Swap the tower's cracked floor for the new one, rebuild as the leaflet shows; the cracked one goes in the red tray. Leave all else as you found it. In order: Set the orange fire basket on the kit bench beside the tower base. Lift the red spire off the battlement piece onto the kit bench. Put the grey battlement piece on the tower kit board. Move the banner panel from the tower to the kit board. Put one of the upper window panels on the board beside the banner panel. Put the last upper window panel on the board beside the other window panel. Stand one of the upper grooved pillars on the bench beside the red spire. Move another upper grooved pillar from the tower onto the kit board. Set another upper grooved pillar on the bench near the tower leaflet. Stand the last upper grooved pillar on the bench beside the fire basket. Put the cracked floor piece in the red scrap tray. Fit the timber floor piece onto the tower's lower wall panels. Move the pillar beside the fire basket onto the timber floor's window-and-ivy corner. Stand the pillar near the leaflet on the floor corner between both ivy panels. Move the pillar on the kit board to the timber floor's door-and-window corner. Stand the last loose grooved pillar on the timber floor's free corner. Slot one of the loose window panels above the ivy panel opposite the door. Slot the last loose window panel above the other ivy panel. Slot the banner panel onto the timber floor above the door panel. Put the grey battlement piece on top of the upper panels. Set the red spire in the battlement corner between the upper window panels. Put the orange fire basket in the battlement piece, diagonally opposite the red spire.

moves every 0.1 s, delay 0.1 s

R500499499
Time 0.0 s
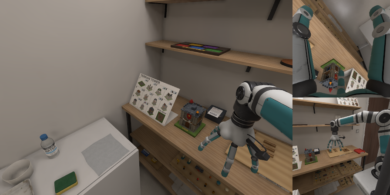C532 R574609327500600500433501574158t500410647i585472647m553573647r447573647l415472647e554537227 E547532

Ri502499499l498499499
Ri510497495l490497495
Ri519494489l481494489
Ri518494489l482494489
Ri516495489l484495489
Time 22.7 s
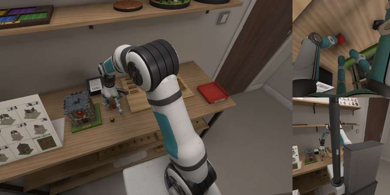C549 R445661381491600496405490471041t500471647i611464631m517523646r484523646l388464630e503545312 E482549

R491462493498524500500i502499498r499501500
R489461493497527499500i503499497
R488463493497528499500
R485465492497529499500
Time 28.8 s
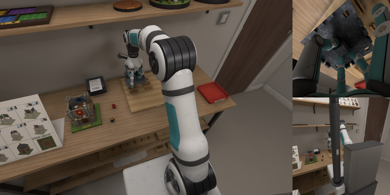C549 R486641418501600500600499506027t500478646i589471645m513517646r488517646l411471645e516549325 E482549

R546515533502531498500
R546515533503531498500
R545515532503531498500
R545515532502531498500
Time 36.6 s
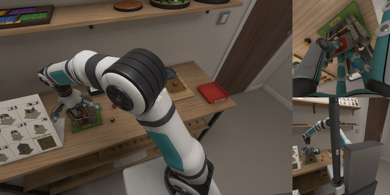C549 R410643351497600509467491594012t500486646i609465633m508511647r492511647l391465633e494543297 E482549

Rt500504500m497496500r503496500
Rt500504500m497496500r503496500
Rt500505500m495495501r505495501
Rt500501499m495495501r505495501
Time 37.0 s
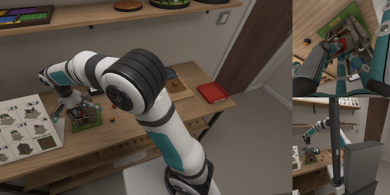C549 R410643351497600509467490594005t500490647i609465633m507508649r493508649l391465633e494543297 E482549

Rt500504497i503499497m496495496r504495496l497499497
Rt500508494i500499500m494492491r506492491l500499500
Rt500511493i496501503m492492490r508492490l503501503
R502497500i495502504m493492492r507492492l505502504
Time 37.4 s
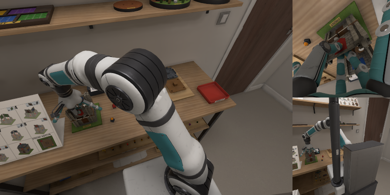C549 R410643351497600509467491594002t500491646i608465634m506506648r494507648l392465634e494543297 E482549

R502489500t500510495i494502505m492491493r508491493l506502505
R501479499i494502504l505502504
R501472499i494502504l505501503
R501469499
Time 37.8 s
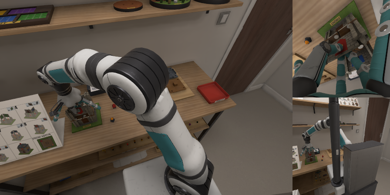C549 R410636351497600509467490594002t500492646i600468640m506507647r494507647l399467639e496542295 E482549

R501469500i495501503m492490493r508489493l501500501
R502472499i495501503l504501502
R502478499
R502485499
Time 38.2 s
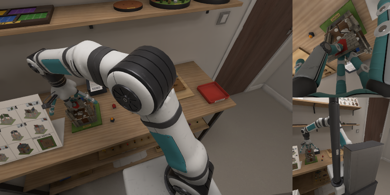C549 R410625351497600509467490594002t500492646i595469642m506507648r494507648l402468641e498540294 E482549

R501489500i498501501l504501502
R502491501l504502502
R503493503
R506495506i499501500r508490492l503501502
